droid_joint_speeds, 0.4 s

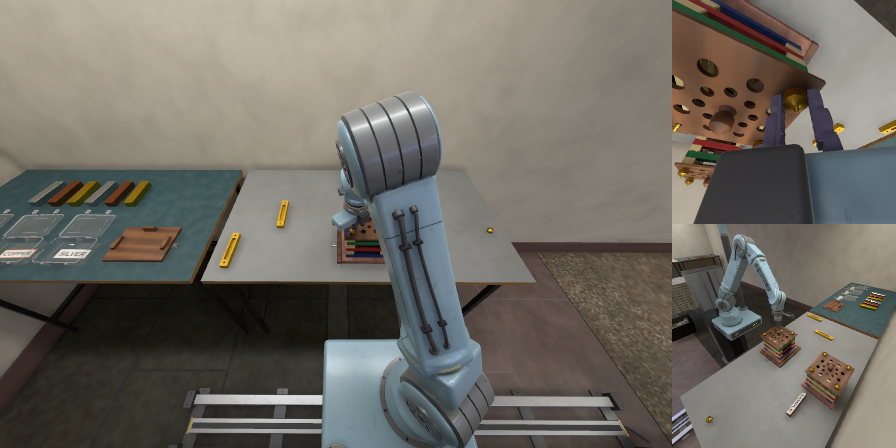R joints -39 29 -29 115 9 48 125, 487 125 161, -1 0 -100, -62 79 1, 24. Torso joints 507. Base. Camera 19 184 712, 66 0 -75, 0 -100 0

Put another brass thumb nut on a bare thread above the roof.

[-0.50, 0.17, -0.70, 0.08, 0.51, 0.18, 1.32, 0.79, -0.001, 0.000, 0.000, 0.000]
